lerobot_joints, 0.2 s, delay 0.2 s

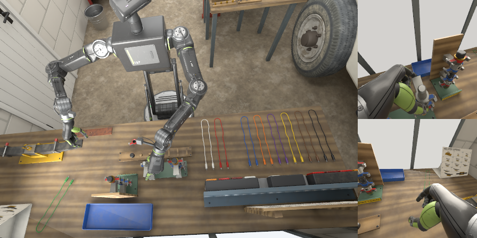R joints 38 76 -34 112 55 -62 78, 515 -382 208, 26 36 -90, 82 -58 1, 27, tips 15 17 124, 15 76 125, 6 44 74, -10 40 66, -21 39 60. L joints 81 14 -77 55 72 -47 52, 694 -11 204, 0 -52 -85, -100 0 0, 54, tips 14 -2 125, 15 -96 127, 6 -45 62, -10 -43 56, -22 -42 51. Torso joints 437. Base. Camera 871 242 1167, -41 -7 -91, 6 99 -11
{"right_j1.pos": 37.7, "right_j2.pos": 76.2, "right_j3.pos": -33.7, "right_j4.pos": 111.7, "right_j5.pos": 54.8, "right_j6.pos": -62.0, "right_j7.pos": 78.3, "right_grip.pos": 29, "right_thumb_x.pos": 15.0, "right_thumb_y.pos": 17.5, "right_thumb_z.pos": 124.3, "right_index_x.pos": 14.8, "right_index_y.pos": 76.1, "right_index_z.pos": 125.2, "right_middle_x.pos": 6.1, "right_middle_y.pos": 43.6, "right_middle_z.pos": 74.4, "right_ring_x.pos": -9.8, "right_ring_y.pos": 40.5, "right_ring_z.pos": 66.4, "right_little_x.pos": -21.2, "right_little_y.pos": 39.0, "right_little_z.pos": 59.6, "left_j1.pos": 80.8, "left_j2.pos": 13.9, "left_j3.pos": -76.8, "left_j4.pos": 55.0, "left_j5.pos": 71.5, "left_j6.pos": -46.7, "left_j7.pos": 51.9, "left_grip.pos": 56, "left_thumb_x.pos": 14.3, "left_thumb_y.pos": -1.6, "left_thumb_z.pos": 124.6, "left_index_x.pos": 15.3, "left_index_y.pos": -95.8, "left_index_z.pos": 126.6, "left_middle_x.pos": 6.2, "left_middle_y.pos": -45.3, "left_middle_z.pos": 62.4, "left_ring_x.pos": -10.0, "left_ring_y.pos": -42.9, "left_ring_z.pos": 55.7, "left_little_x.pos": -22.0, "left_little_y.pos": -41.9, "left_little_z.pos": 51.0, "t1.pos": 437.3, "forward.pos": 0.0, "left.pos": 0.0, "turn_left.pos": 0.0}

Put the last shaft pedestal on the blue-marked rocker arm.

{"right_j1.pos": 37.5, "right_j2.pos": 76.2, "right_j3.pos": -33.8, "right_j4.pos": 111.8, "right_j5.pos": 54.6, "right_j6.pos": -61.8, "right_j7.pos": 78.5, "right_grip.pos": 29, "right_thumb_x.pos": 15.2, "right_thumb_y.pos": 17.1, "right_thumb_z.pos": 124.3, "right_index_x.pos": 14.6, "right_index_y.pos": 76.2, "right_index_z.pos": 125.2, "right_middle_x.pos": 6.1, "right_middle_y.pos": 43.6, "right_middle_z.pos": 75.0, "right_ring_x.pos": -9.8, "right_ring_y.pos": 40.6, "right_ring_z.pos": 66.5, "right_little_x.pos": -20.5, "right_little_y.pos": 39.0, "right_little_z.pos": 59.6, "left_j1.pos": 82.8, "left_j2.pos": 19.4, "left_j3.pos": -76.0, "left_j4.pos": 61.6, "left_j5.pos": 72.2, "left_j6.pos": -49.9, "left_j7.pos": 53.5, "left_grip.pos": 65, "left_thumb_x.pos": 14.5, "left_thumb_y.pos": 6.4, "left_thumb_z.pos": 124.6, "left_index_x.pos": 14.8, "left_index_y.pos": -99.1, "left_index_z.pos": 125.7, "left_middle_x.pos": 6.2, "left_middle_y.pos": -44.3, "left_middle_z.pos": 66.9, "left_ring_x.pos": -10.0, "left_ring_y.pos": -40.9, "left_ring_z.pos": 58.7, "left_little_x.pos": -22.0, "left_little_y.pos": -41.4, "left_little_z.pos": 53.0, "t1.pos": 439.3, "forward.pos": 0.0, "left.pos": 0.0, "turn_left.pos": 0.0}
